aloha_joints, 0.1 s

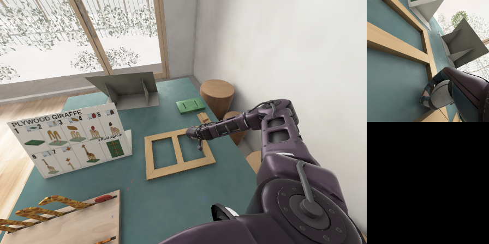R joints 76 57 -123 98 9 -26 64, 492 -256 819, 17 -21 -96, 83 56 2, 5, tips 13 27 105, 13 54 105, 5 37 59, -8 35 52, -18 33 47. Torso joints 725. Base. Head -24 48. Camera 123 -35 1444, 61 -27 -75, -41 -91 0
[1.324, 0.996, -2.145, 1.716, 0.162, -0.452, 1.116, 0.07, 0.013, 0.027, 0.105, 0.013, 0.054, 0.105, 0.005, 0.037, 0.059, -0.008, 0.035, 0.052, -0.018, 0.033, 0.047, 0.725, 0.000, 0.000, 0.000, -0.421, 0.839]

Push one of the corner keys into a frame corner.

[1.334, 0.996, -2.160, 1.692, 0.164, -0.402, 1.094, 0.00, 0.014, 0.032, 0.104, 0.013, 0.050, 0.104, 0.005, 0.036, 0.059, -0.008, 0.035, 0.052, -0.017, 0.033, 0.048, 0.725, 0.000, 0.000, 0.000, -0.418, 0.839]
